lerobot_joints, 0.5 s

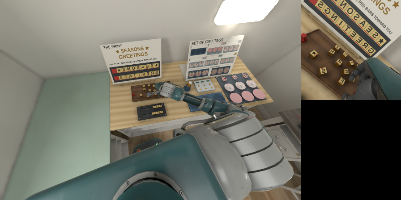R joints 5 49 -37 116 12 -64 56, 443 -205 864, -1 0 -100, 100 -9 -1, 18, tips 14 24 124, 15 69 125, 7 44 70, -10 42 63, -22 40 57. Torso joints 821. Base. Head -20 64. Camera 110 -26 1520, 41 -15 -90, -34 -94 0
{"j1.pos": 5.3, "j2.pos": 49.4, "j3.pos": -36.6, "j4.pos": 116.1, "j5.pos": 11.8, "j6.pos": -64.2, "j7.pos": 55.8, "grip.pos": 19, "thumb_x.pos": 14.3, "thumb_y.pos": 23.8, "thumb_z.pos": 124.5, "index_x.pos": 14.9, "index_y.pos": 69.4, "index_z.pos": 125.5, "middle_x.pos": 6.5, "middle_y.pos": 44.1, "middle_z.pos": 70.2, "ring_x.pos": -9.9, "ring_y.pos": 41.5, "ring_z.pos": 62.6, "little_x.pos": -21.9, "little_y.pos": 40.2, "little_z.pos": 56.7, "t1.pos": 820.5, "forward.pos": 0.0, "left.pos": 0.0, "turn_left.pos": 0.0, "pan.pos": -20.0, "tilt.pos": 64.0}

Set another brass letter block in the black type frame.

{"j1.pos": 18.0, "j2.pos": 51.9, "j3.pos": -38.5, "j4.pos": 97.4, "j5.pos": 30.5, "j6.pos": -50.0, "j7.pos": 37.3, "grip.pos": 19, "thumb_x.pos": 14.5, "thumb_y.pos": 23.6, "thumb_z.pos": 124.5, "index_x.pos": 14.7, "index_y.pos": 69.0, "index_z.pos": 125.4, "middle_x.pos": 6.3, "middle_y.pos": 43.9, "middle_z.pos": 73.8, "ring_x.pos": -9.9, "ring_y.pos": 40.3, "ring_z.pos": 65.0, "little_x.pos": -21.6, "little_y.pos": 39.8, "little_z.pos": 58.4, "t1.pos": 820.9, "forward.pos": 0.0, "left.pos": 0.0, "turn_left.pos": 0.0, "pan.pos": -20.0, "tilt.pos": 64.0}
